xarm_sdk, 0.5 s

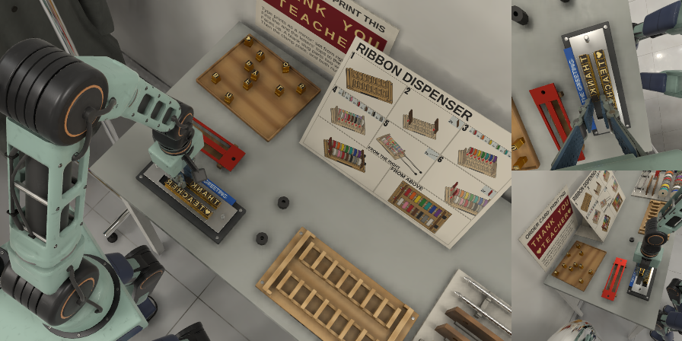R 330 132 50, 1 1 -100, -97 -26 -1, 18. Camera 171 -299 1129, 25 30 -92, 81 -59 3
arm.set_servo_cartesian([329.8, 132.0, 50.4, -179.6, 0.3, -74.8])
arm.set_gripper_position(108)

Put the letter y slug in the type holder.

arm.set_servo_cartesian([329.8, 132.0, 59.3, -179.6, 0.3, -74.8])
arm.set_gripper_position(113)
